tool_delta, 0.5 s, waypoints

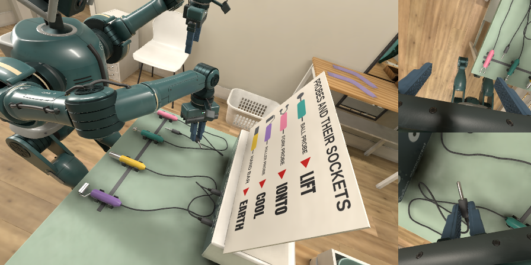R 89 487 468, 7 98 -17, -90 -2 -43, 14. L 35 293 737, 0 100 0, -22 0 -98, 110. Base. Camera 572, 14 70 70, 98 -20 0

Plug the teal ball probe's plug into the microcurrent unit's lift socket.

R523436522517501418486 L500500500 B500500500
